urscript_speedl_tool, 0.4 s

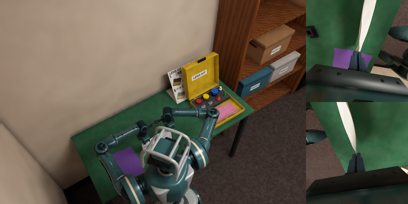R 2 1585 1053, 0 100 1, -49 -1 87, 2. L -171 1594 954, -1 100 0, 49 0 -87, 2. Base. Camera 1764, -5 77 64, 100 7 0

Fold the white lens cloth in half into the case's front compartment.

speedl(in_tool([0.002, -0.016, -0.062, 0.00, 0.00, 0.00]), a=5) # right
rq_move(252) # right
speedl(in_tool([0.001, 0.015, -0.060, 0.00, 0.00, 0.00]), a=5) # left
rq_move(250) # left
set_base([0.000, 0.000, 0.000])
